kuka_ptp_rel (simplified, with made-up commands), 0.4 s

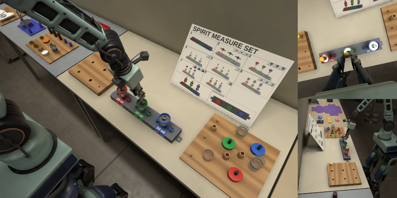R joints 15 10 -8 134 16 22 -29, 407 -128 1011, 26 -2 -96, -14 -99 -2, 20. Torso joints 422. Base. Camera 49 -462 1587, 49 38 -78, 55 -83 -6

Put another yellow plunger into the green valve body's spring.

PTP_REL {A1 2.81, A2 0.76, A3 1.85, A4 0.58, A5 5.06, A6 -1.18, A7 -5.53}
GRIP(0.4)
